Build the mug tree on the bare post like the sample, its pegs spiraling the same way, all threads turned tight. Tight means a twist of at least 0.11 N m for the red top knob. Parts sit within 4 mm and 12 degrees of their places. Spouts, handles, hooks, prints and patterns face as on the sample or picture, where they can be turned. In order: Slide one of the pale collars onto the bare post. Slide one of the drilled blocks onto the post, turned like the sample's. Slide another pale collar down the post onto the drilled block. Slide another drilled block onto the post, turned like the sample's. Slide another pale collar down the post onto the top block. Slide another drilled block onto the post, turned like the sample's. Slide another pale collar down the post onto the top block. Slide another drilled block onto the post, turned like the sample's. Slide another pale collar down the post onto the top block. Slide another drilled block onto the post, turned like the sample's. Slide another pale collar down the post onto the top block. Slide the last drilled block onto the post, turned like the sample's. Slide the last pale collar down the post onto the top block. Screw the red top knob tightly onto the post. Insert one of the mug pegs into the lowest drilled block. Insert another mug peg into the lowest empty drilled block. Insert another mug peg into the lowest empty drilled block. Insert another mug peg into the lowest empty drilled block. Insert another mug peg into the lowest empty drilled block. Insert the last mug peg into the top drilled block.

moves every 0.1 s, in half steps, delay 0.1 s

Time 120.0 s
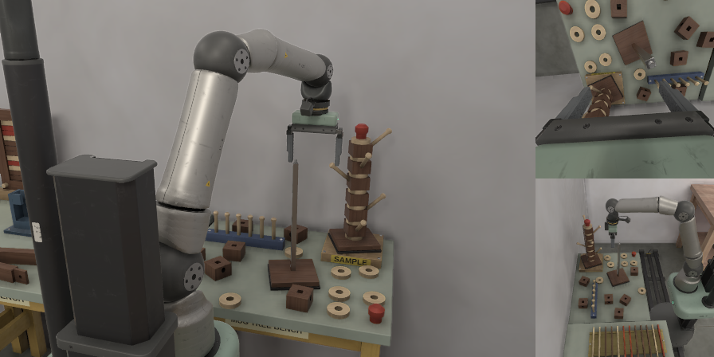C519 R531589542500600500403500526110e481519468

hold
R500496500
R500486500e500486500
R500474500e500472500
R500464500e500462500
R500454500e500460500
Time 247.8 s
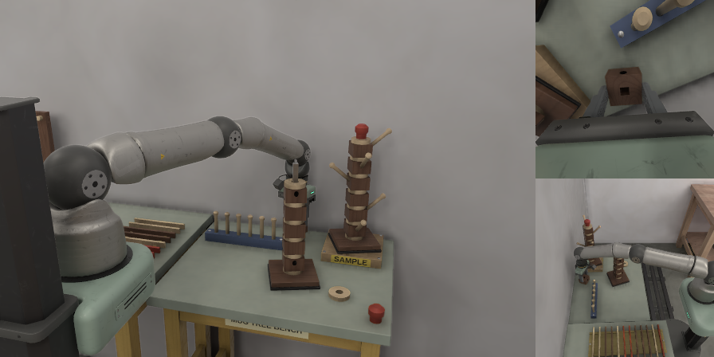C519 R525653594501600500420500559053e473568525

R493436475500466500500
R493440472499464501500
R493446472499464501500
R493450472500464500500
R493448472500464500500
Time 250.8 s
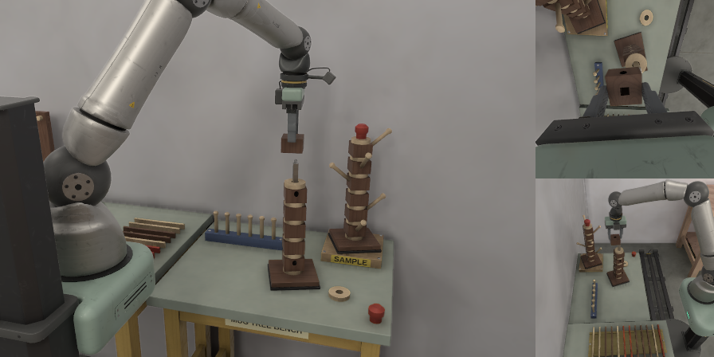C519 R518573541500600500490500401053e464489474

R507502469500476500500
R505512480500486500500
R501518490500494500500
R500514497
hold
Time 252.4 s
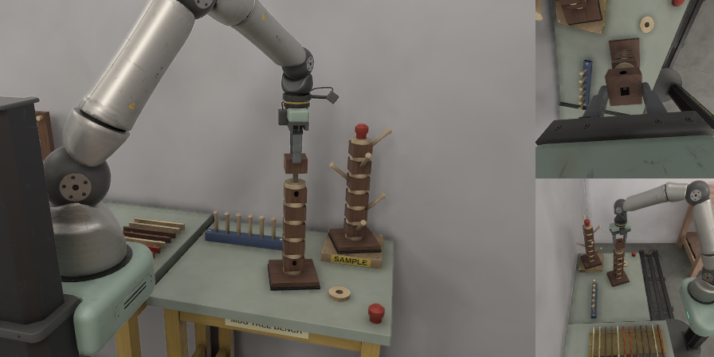C519 R519586535500600500506500400053e467489470

R500532500
R500514500500498500519
R499506499
R500504500
hold
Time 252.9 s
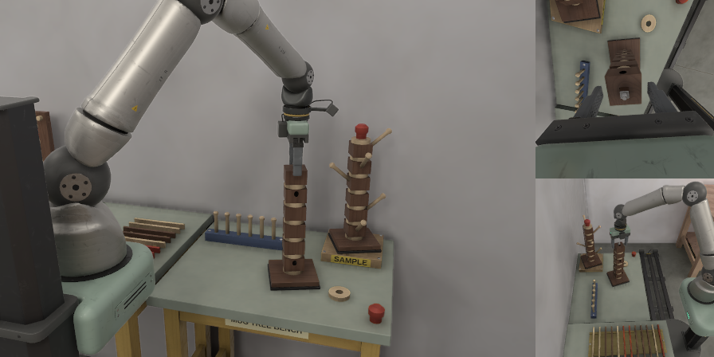C519 R519592535500600500506500400072e469491472

hold
hold
R500486500
R501472499
R511462494
R524462489
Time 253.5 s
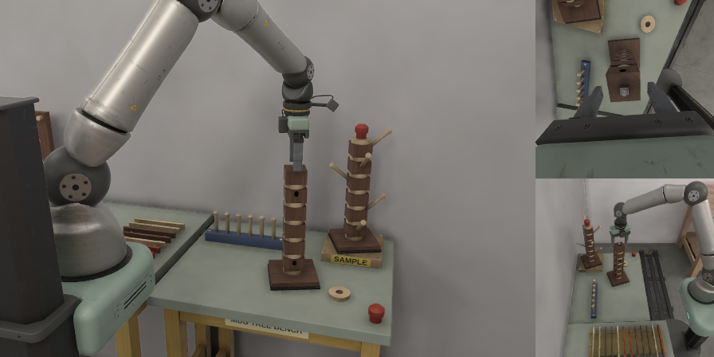C519 R520588535500600500506500400072e469491471

R545480479
R563506471
R567540467
R560566465
R547584467
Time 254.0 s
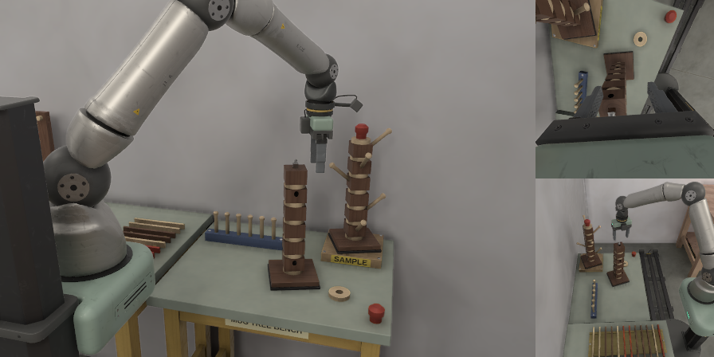C519 R534590528500600500507500400072e474494469

R534592472
R525598477
R519600477
R518602478499502499500
R516600480
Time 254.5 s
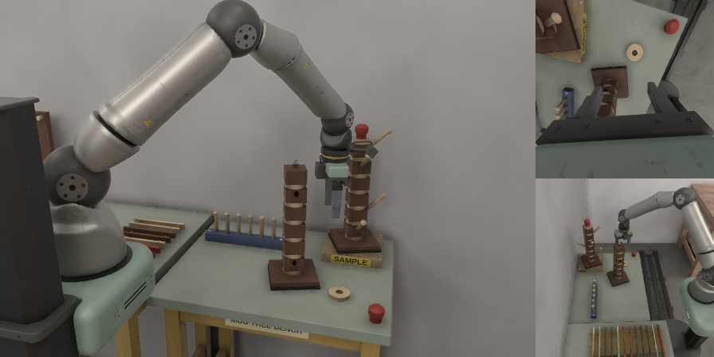C519 R542616520500600500506500400072e486505469

R515600481
R515600478
R516602480
R515600481
R512594484
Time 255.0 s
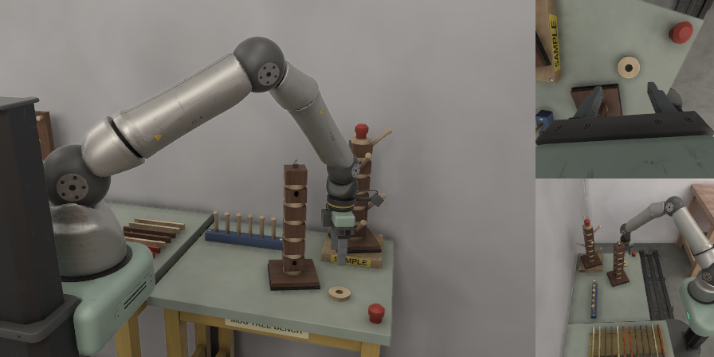C519 R546645514500600499506499400072e497521472

R508582488
R505560494
R501536499
R500516500
hold
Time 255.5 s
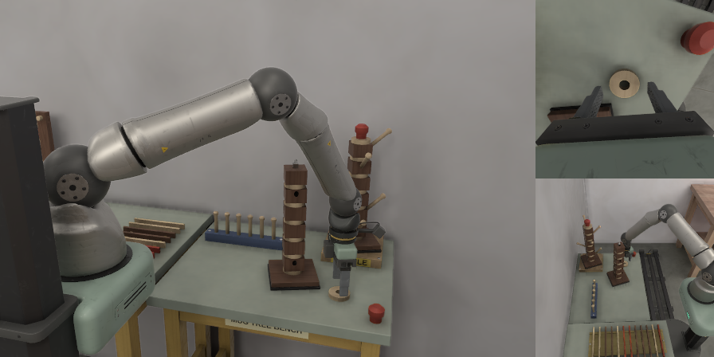C519 R548662512500600500506500400072e503535474

hold
hold
R499506501
R499516501
R500522500
R500520500
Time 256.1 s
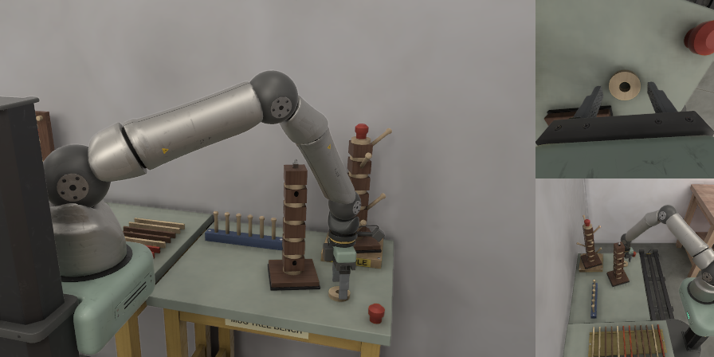C519 R548665512500600500506500400072e503536474

R500516500
R500510500
hold
hold
R500500500500500500460
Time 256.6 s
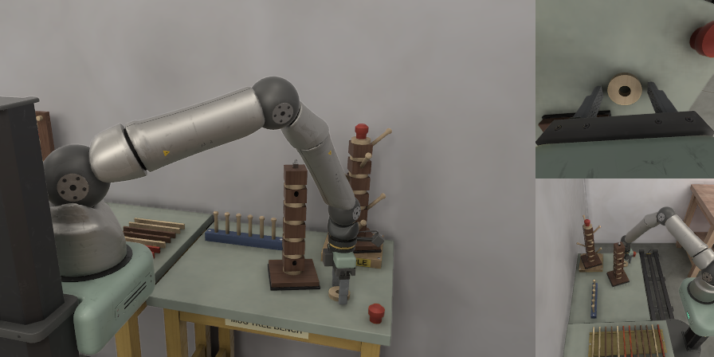C519 R548668512500600500506500400072e504539475

R500502500500500500460
R500502500500500500460
R500502500500500500490
R500502500500500500490
R500502500500500500490
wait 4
R500488500
R500472500
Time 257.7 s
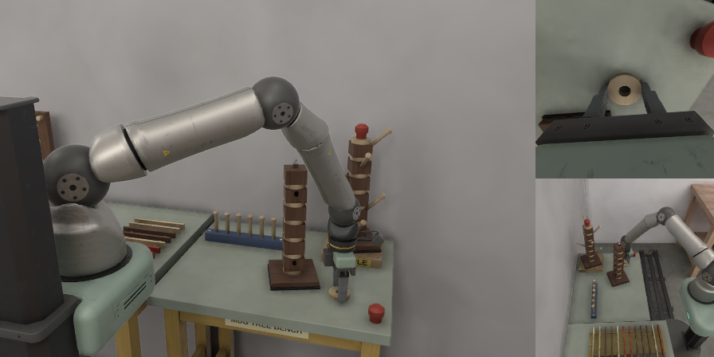C519 R548667512500600500506500400052e504539475

R499442501
R496418504
R492402509
R488396513
R485394513
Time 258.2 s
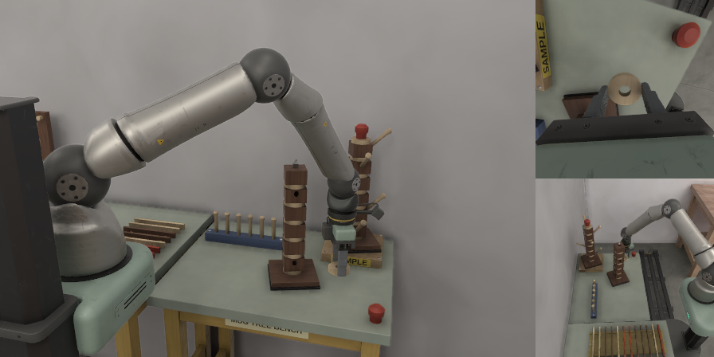C519 R547647514501600500506500400052e500526472

R485394513
R486396515
R486394515
R485394513
R484394515
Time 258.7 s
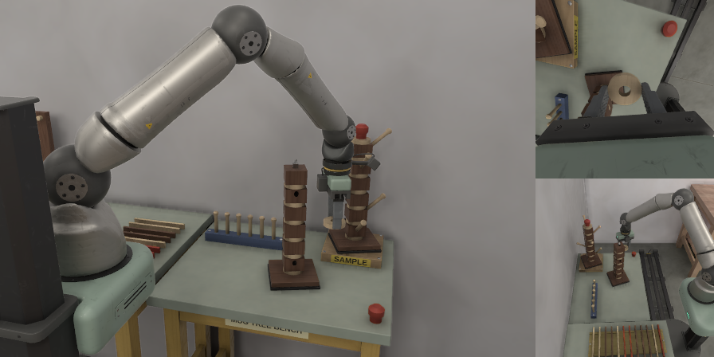C519 R543617518501600500506500400052e489508469

R481398518
R477398522
R467402527
R456410533
R442426542
